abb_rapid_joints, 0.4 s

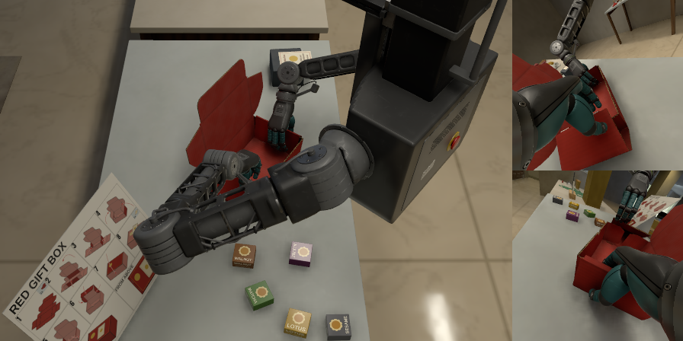R joints 37 39 -64 78 99 -70 -77, 414 -155 29, -24 4 -97, -18 98 8, 19, tips 16 30 123, 20 64 125, 4 64 123, -12 64 121. L joints 61 56 -99 119 68 -29 -16, 361 85 116, 2 -8 -100, -20 98 -8, 33, tips 15 -23 125, 21 -71 125, 4 -71 125, -12 -72 122. Torso joints 450. Base. Camera -321 872 1416, 41 -49 -77, -76 -65 1
T_ROB_R: MoveAbsJ [36.6,38.9,-63.6,77.6,99.4,-70.4,-77.0], vmax, fine, tool0;
T_ROB_R: g_MoveTo 19.5;
T_ROB_R: Set_thumb [16.4,29.8,122.9];
T_ROB_R: Set_index [19.9,64.2,124.6];
T_ROB_R: Set_middle [3.7,64.3,123.5];
T_ROB_R: Set_ring [-12.3,64.4,120.9];
T_ROB_L: MoveAbsJ [60.5,56.2,-99.3,119.1,68.4,-29.1,-15.7], vmax, fine, tool0;
T_ROB_L: g_MoveTo 33.1;
T_ROB_L: Set_thumb [14.5,-22.8,124.8];
T_ROB_L: Set_index [20.9,-70.5,125.4];
T_ROB_L: Set_middle [3.8,-71.2,125.4];
T_ROB_L: Set_ring [-12.4,-72.0,121.7];
Set_torso [449.8];
Set_base [0.0,0.0,0.0];

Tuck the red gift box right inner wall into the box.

T_ROB_R: MoveAbsJ [36.0,40.0,-63.4,79.1,99.3,-69.6,-75.1], vmax, fine, tool0;
T_ROB_R: g_MoveTo 8.3;
T_ROB_R: Set_thumb [15.9,40.3,121.0];
T_ROB_R: Set_index [20.7,59.5,123.1];
T_ROB_R: Set_middle [3.7,63.2,123.8];
T_ROB_R: Set_ring [-12.3,63.3,121.4];
T_ROB_L: MoveAbsJ [60.5,56.2,-99.3,119.1,68.4,-29.0,-15.7], vmax, fine, tool0;
T_ROB_L: g_MoveTo 33.6;
T_ROB_L: Set_thumb [14.7,-22.8,124.8];
T_ROB_L: Set_index [21.6,-70.6,126.0];
T_ROB_L: Set_middle [3.8,-71.1,125.4];
T_ROB_L: Set_ring [-12.4,-71.8,121.7];
